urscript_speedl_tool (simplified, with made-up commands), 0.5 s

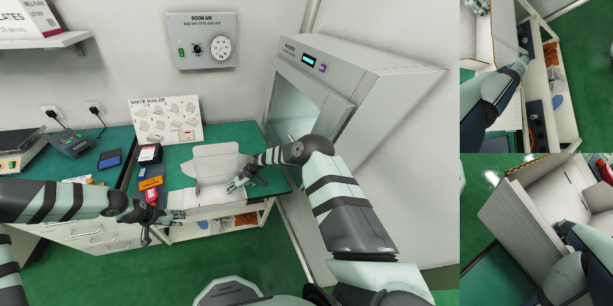R 65 688 415, 19 98 5, -96 19 -19, 81, tips 13 -31 89, 18 110 90, 3 111 91, -10 111 88. L -258 645 209, -25 94 -24, -67 -35 -66, 26, tips 47 -87 63, 22 -120 82, 4 -130 84, -15 -122 81. Base. Camera 1492, 0 71 70, 100 0 0

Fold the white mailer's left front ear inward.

right: speedl(in_tool([-0.001, -0.001, 0.001, 0.00, 0.00, 0.00]), a=5)
right: rq_move(0)
right: set_thumb([0.000, 0.000, 0.000])
right: set_index([0.000, 0.000, 0.000])
right: set_middle([0.000, 0.000, 0.000])
right: set_ring([0.000, 0.000, 0.000])
left: speedl(in_tool([-0.081, -0.108, -0.068, -0.26, -0.11, 0.25]), a=5)
left: rq_move(174)
left: set_thumb([0.000, 0.000, 0.000])
left: set_index([0.000, 0.000, 0.000])
left: set_middle([-0.002, 0.003, 0.003])
left: set_ring([-0.001, 0.001, -0.002])
set_base([0.000, 0.000, 0.000])
